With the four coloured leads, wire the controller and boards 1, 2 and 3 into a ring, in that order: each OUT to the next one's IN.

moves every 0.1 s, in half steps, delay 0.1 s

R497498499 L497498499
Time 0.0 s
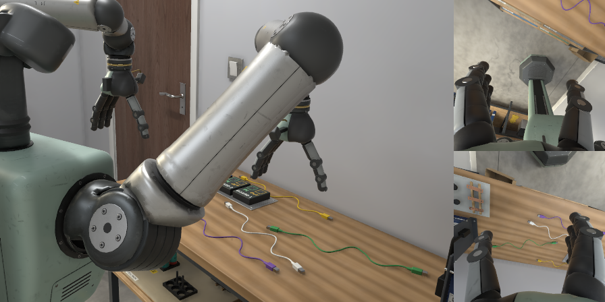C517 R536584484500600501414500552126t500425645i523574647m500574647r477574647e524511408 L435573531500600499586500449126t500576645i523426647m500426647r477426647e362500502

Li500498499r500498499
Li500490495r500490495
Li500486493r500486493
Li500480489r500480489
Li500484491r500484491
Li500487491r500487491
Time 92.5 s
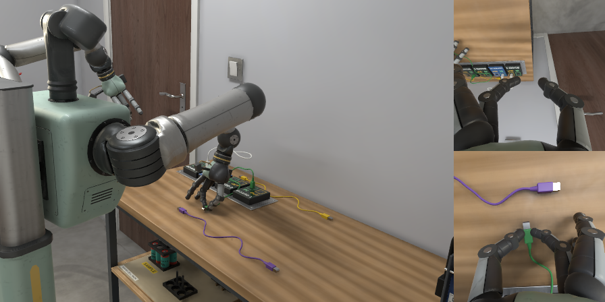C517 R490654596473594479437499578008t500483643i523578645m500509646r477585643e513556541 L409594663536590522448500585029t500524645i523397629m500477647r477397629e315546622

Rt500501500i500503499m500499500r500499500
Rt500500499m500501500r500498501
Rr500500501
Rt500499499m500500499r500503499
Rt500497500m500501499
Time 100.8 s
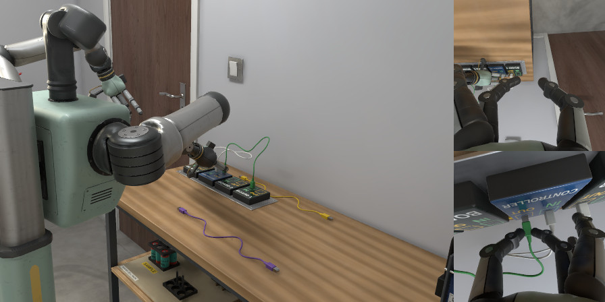C517 R501643659560554559437485576009t500483645i523577645m500510646r477577645e490566559 L409594663536590522448500585029t500524645i523397629m500477647r477397629e315545622

Rt500522489m500469481
Rt500526487m500465477
Rt500529484m500461472
Rt500532481m500457466
Rt500535478m500454461
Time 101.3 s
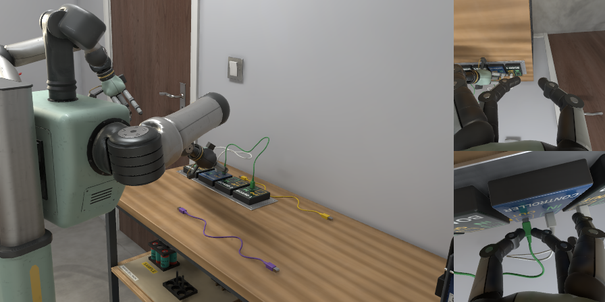C517 R501644659560554560437485576008t500484644i523577645m500510646r477577645e490567559 L409595663536590522448500585029t500524645i523397629m500477647r477397629e315545623

Rt500536477m500452459
hold
R501506497
R501512497
R501518497
R502522499499498503500
R504522499496498506500
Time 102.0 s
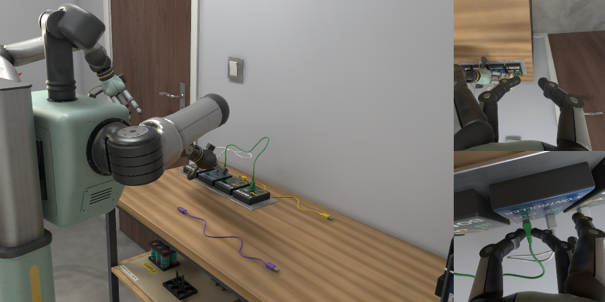C517 R501644658560553560437485576008t500485644i523577645m500510645r477577645e490567559 L408594663536590522448500585029t500524645i523397629m500477647r477397629e315545623

R504520499495498508500
R504514499501504504500
R504516499508508499500
R501518497506504493500
R501518497501498491500
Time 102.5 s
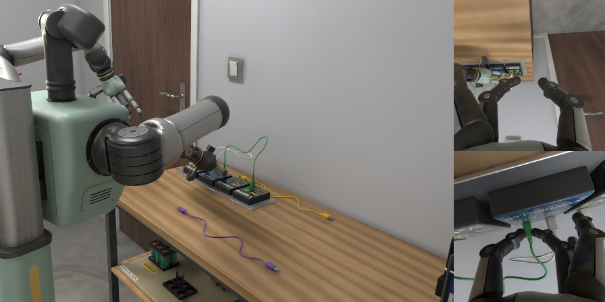C517 R501646658561552560439482577008t500485644i523577645m500510645r477577645e491569559 L408594663536590522448500585029t500524645i523397629m500477647r477397629e315545623

R502518499494494496500e504516499
R504518500491492503500e517512494
R504516500495498508500
R504514500501504508500
R502506499
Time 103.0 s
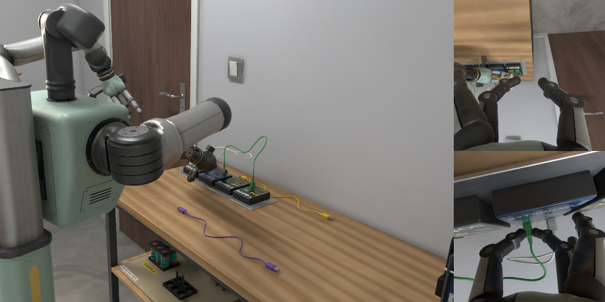C517 R501646658560553561436485575007t500486643i523577645m500511646r477577645e492570559 L409594663536590522448500585029t500524645i523397629m500477647r477397629e315545623

R502496499498502501500
R502496499
R502496499
hold
hold
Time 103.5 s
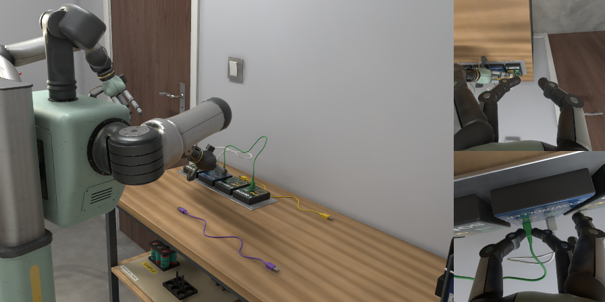C517 R501645658560553560437486576007t500485643i523577645m500510646r477577645e492570559 L409595664536590522448500585029t500524645i523397629m500477647r477397629e315545623

R501498497t500527485m500460472
Rt500510496m500484493
Rt500499500m500499500
Rm500499500
R501500497500500500500m500500499
Rt500500499m500500499
R502500495t500498500m500502500
R502498495t500496500m500503500
R498494494
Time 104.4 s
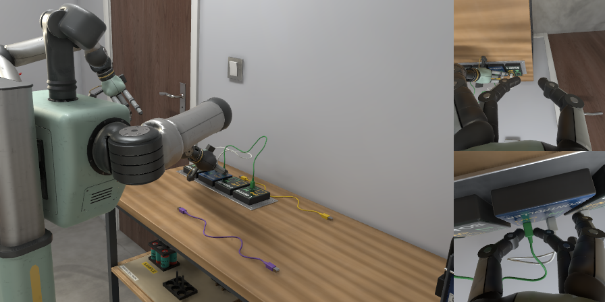C517 R501646658560553560437485576014t500483644i523577645m500514646r477577645e492570559 L409594663536590522448500585029t500524645i523397629m500477647r477397629e315545623

R493490492t500499500
R485482482t500501500
R479472472t500499500i500512494m500504500r500512494
R474460465497496497500t500496501i500514492m500506500r500517491
R475452462489488493500i500514492m500506500r500515492
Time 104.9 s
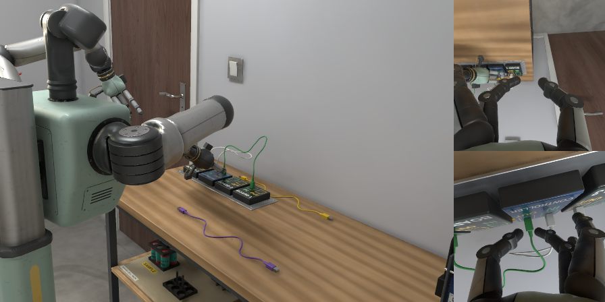C517 R498642655560553560437485576018t500481644i523579644m500517646r477579644e493568558 L409595663536590522448500585029t500524645i523397629m500477647r477397629e315545622

R481448460479478484500t500496501i500513491r500513491e511444483
R485450461472466476500i500510493r500510492
R490460461464456471500i500509494r500508493
R492470460460450468500i500506495
R492478460459446464500i500504497r500503498
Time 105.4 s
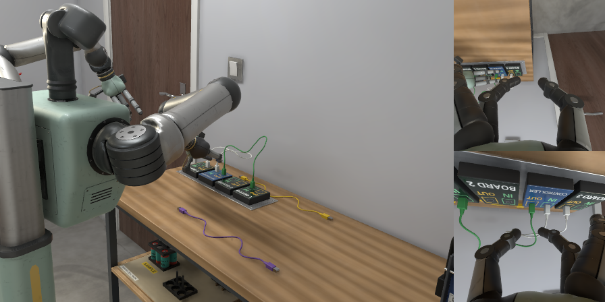C517 R493630645553557562419513558028t500476645i523598633m500522646r477600632e498553552 L409594663536590522448500585029t500524645i523397629m500477647r477397629e315545622

R491484459460442461500t500499500i500502498e518446463
R488486457463440463500
R490486455462438461500
R490488455464436460500
R490492457468436461500e516458458
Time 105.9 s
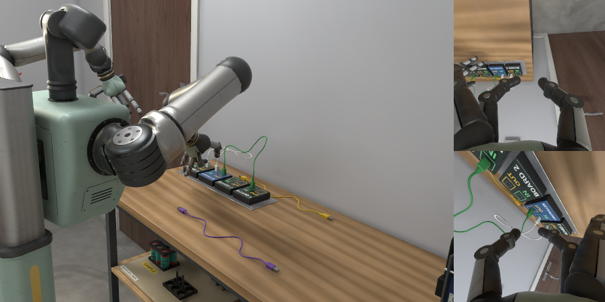C517 R490626634540565565416554497029t500476645i523599632m500523646r477603629e504539542 L409595663536590522448500585029t500524645i523397629m500477647r477397629e315545622

R490494455472434459500i500502498
R489496453472432459500
R490496455475432460500
R490496457479434461500i500503498e514474458
R490500455481432460500i500505495e514476458
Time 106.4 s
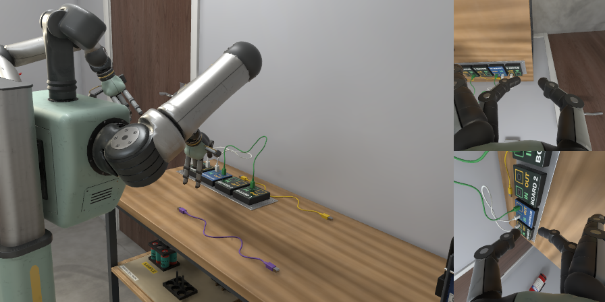C517 R486625623524571566462570439030t500475645i523597634m500523646r477603629e509529529 L409594663536590522448500585029t500524645i523397629m500477647r477397629e315545623

R487500454483428459500i500504496e522486456
R487502454487428458500i500504497e540510453
R489502453489426459500e545518449
R489504453492428460500e547528448
R489504453494428460500e543528450
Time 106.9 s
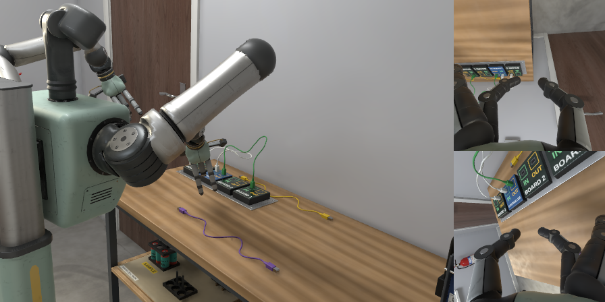C517 R482625611508574566535560428030t500475645i523603629m500523646r477603629e516527516 L409595663536590522448500585029t500524645i523397629m500477647r477397629e315545623

R487506454495426459500e546538451
R487508454500426460500e540532451
R489512453503428463500e537538450
R489512453503428463500e536540448
R489514453506430464500e533544450
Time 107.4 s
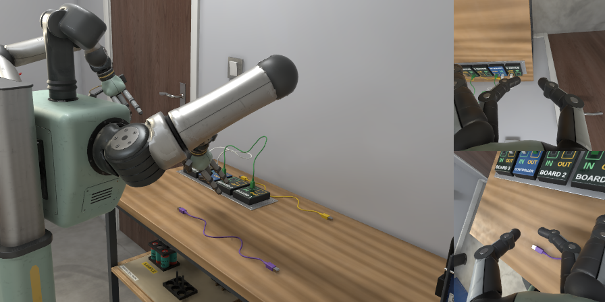C517 R479628598492576564590533471030t500475645i523603629m500523646r477603629e527536502 L409594663536590522448500585029t500524645i523397629m500477647r477397629e315545623

R488518451508432465500e533550450
R486526452510440469500e528546455
R486532452508450476500e519538465
R488536457506464483500e513530476
R493534469505480490500
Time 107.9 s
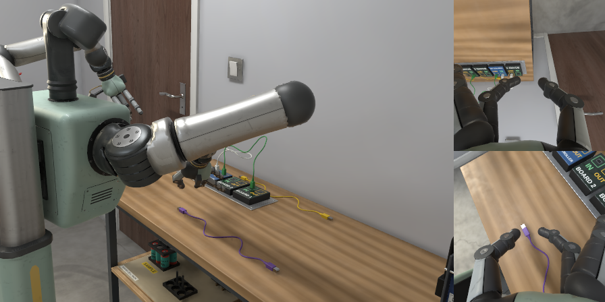C517 R475635586479577561596503529030t500475645i523603629m500523646r477603629e535547490 L409594663536590522448500585029t500524645i523397629m500477647r477397629e315545623

R492528479
R497516491500498500500e509526495
R499506496e504516499
hold
hold
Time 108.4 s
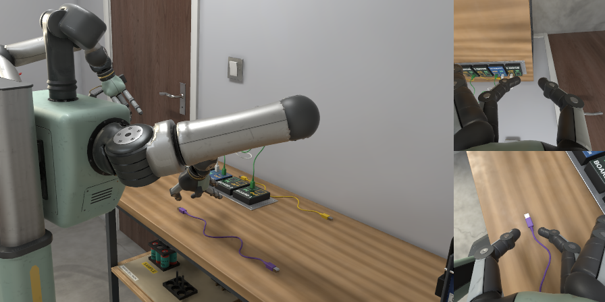C517 R474641581477577560593499538030t500475645i523603629m500523646r477603629e537553488 L409595663536591522448500585029t500524645i523397629m500477647r477397629e315545623

hold
R496510508
R495520517
R494530524
R492534524
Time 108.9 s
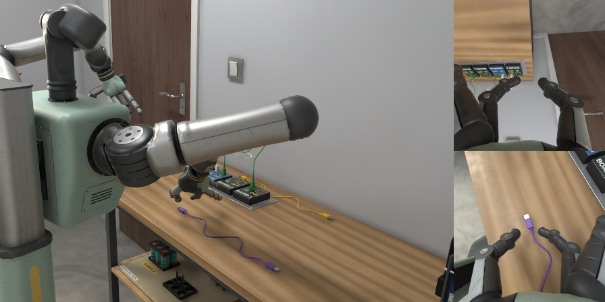C517 R473643583477577560593499537030t500475645i523603629m500523646r477603629e537554491 L409594663536590522448500585029t500524645i523397629m500477647r477397629e315545623

R493536515
R496534508
R500530500
R499522498
R499516496
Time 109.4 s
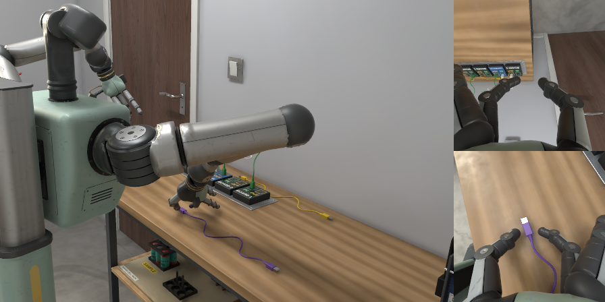C517 R472653587477577560593499537030t500475645i523603629m500523646r477603629e537561498 L409595663536590522448500585029t500524645i523397629m500477647r477397629e315545623

R499510498
R499504498
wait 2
R500500500
Rt500501500m500499500
R498504501t500504500m500496500
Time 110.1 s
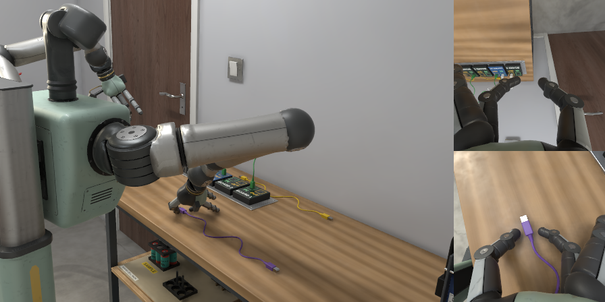C517 R472656587477577560593499537029t500476645i523603629m500523646r477603629e537563499 L409594663536590522448500585029t500524645i523397629m500477647r477397629e315545623

R498510501
Rm500496500
Rt500503501m500496500
Rt500503501m500496501
Rt500503501m500496501
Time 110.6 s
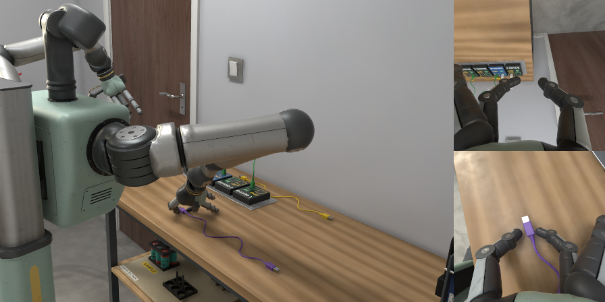C517 R471656587476576560593499538021t500479644i523603629m500518646r477603629e537563499 L409594663536590522448500585029t500524645i523397629m500477647r477397629e315545623

R504510500t500504500m500495500
Rt500505500m500494499
Rm500494499
Rt500505500m500494500
Rt500501500m500499500
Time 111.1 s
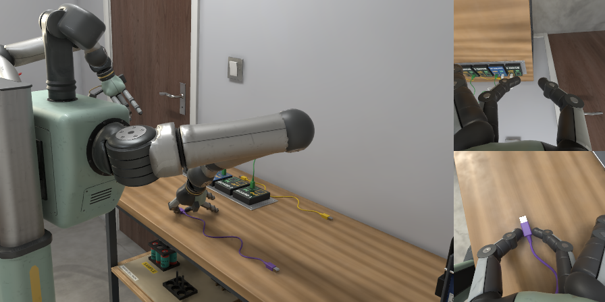C517 R471656587476576560592500538014t500480645i523603629m500512647r477603629e537563499 L409594663536590522448500585029t500524645i523397629m500477647r477397629e315545623

Rt500515494i500497503m500480489r500498501
R504504500t500529486i500494505m500462473r500496504
R504496500t500538476i500494505m500453458r500494505
R504478500i500494505m500455462r500494505e496478501
R502458499500502500500t500535479i500494505m500457465r500494505e493466498
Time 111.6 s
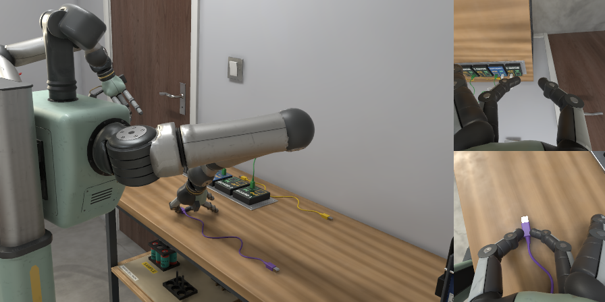C517 R472655588477577560593499537008t500482644i523598633m500508645r477598633e537563499 L409595664536591522448500585029t500524645i523397629m500477647r477397629e315545623

R503446501498512505500t500529485i500494505m500462473r500494505e493462494
R507442506495522510500t500523489i500493505m500468480r500493505e493462494
R513444512492538518500t500518492i500492505m500474486r500493505e491460499
R516448515490552525500t500522490i500495503m500469481e489464506
R516458520490560531500t500526487i500497502m500464476r500496502e488470513
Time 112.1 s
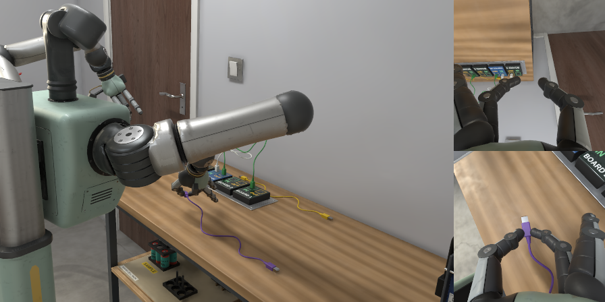C517 R474641590482577561598511516009t500483644i523588641m500509645r477589640e535553497 L409594663536590522448500585029t500524645i523397629m500477647r477397629e315545623

R517466522490568536500t500529484i500496502m500460470r500499500e488474519
R518472521490570538500t500532481i500497502m500457465e487478524
R519474523493572539500t500535478i500499501m500454460r500497502e488482526
R522480524497574537500i500499500r500495503e487486528
R521482522499574537500i500501499e486488531
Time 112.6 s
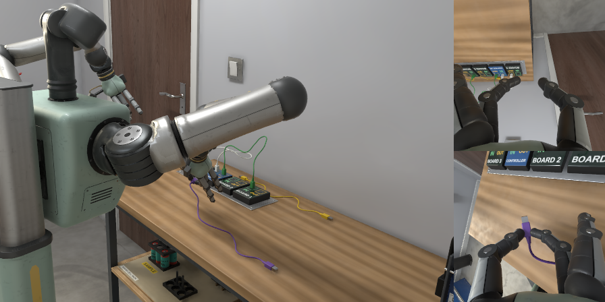C517 R479632596495578563578542454008t500483643i523585642m500509645r477586641e532546502 L409594663536590522448500585029t500524645i523397629m500477647r477397629e315545623

R519484523501570538500t500534479i500502499r500498501e487490528
R519486523503568537500i500499500r500499500
R521488522504570539500
R522488526508574540500i500499500r500499500
R525490527511576541500i500498501r500497501
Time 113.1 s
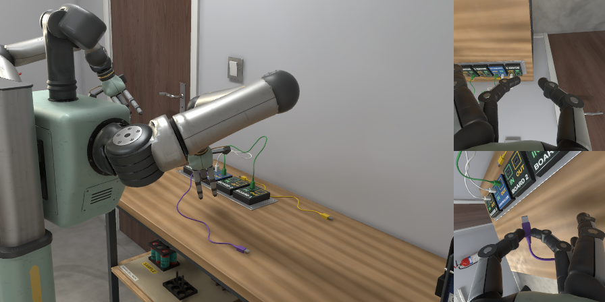C517 R485628603509577563515562423008t500483643i523583643m500509645r477582643e529543509 L409594663536590522448500585029t500524645i523397629m500477647r477397629e315545623

R523490528513574540500i500496502e485500535
R525492527515574541500i500496502r500496501e482500537
R523492528517574541500
R522494526519570540500
R524496525522566537500
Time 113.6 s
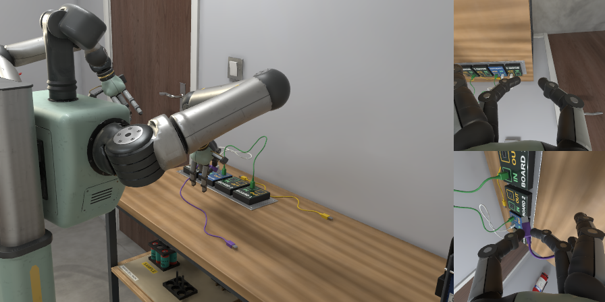C517 R492626612524574562443563447008t500483643i523580644m500509645r477577645e525544519 L409595663536590522448500585029t500524645i523397629m500477647r477397629e315545623

R527498526524566536500i500498500
R526498529527568537500e487514533
R526500529529568538500
R526502529531566538500
R529504532533566537500
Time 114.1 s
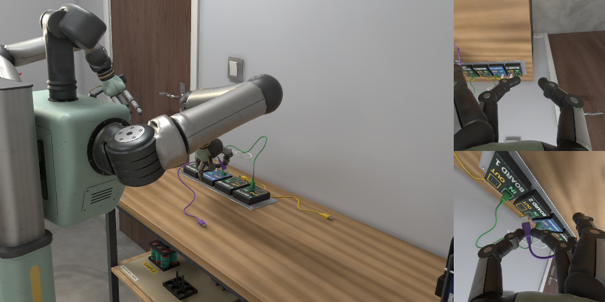C517 R500626620538570561409541510008t500483643i523578645m500509645r477577645e522548527 L409595663536590522448500585029t500524645i523397629m500477647r477397629e315545623

R531506533535564536500
R532510535536562534500
R534512534535556532500e487532528
R537518537531548527500e487528524
R539524537525536521500e494534517
